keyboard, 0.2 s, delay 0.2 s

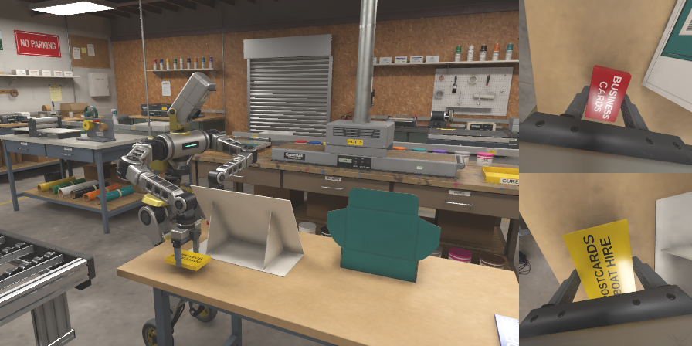R -258 597 1194, 0 100 -1, 45 1 89, 89. L -191 599 1561, 0 100 0, -46 0 -89, 54. Base. Camera 638, 0 23 97, 100 0 0

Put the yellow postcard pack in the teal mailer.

R> a33 r33 w11 k1 q3 l1 x10 L> d11 r34 w18 e1 l1 x10
